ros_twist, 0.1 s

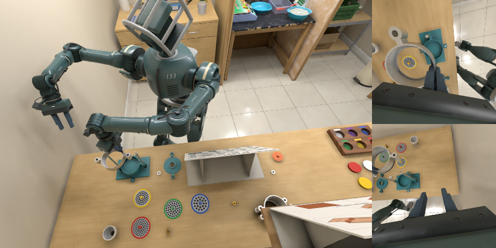R 491 -327 321, 40 29 -87, 60 -80 1, 36. L 474 -64 255, -1 1 -100, -100 -8 0, 3. Base. Camera 666 411 983, -49 -27 -83, -41 91 -6

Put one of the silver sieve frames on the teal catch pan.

right_twist: {linear: {x: 0.000, y: 0.000, z: 0.000}, angular: {x: 0.00, y: 0.00, z: 0.00}}
right_gripper: {position: 0.036}
left_twist: {linear: {x: -0.005, y: -0.011, z: -0.006}, angular: {x: 0.00, y: 0.00, z: 0.00}}
left_gripper: {position: 0.000}
cmd_vel: {linear: {x: 0.000, y: 0.000}, angular: {z: 0.00}}
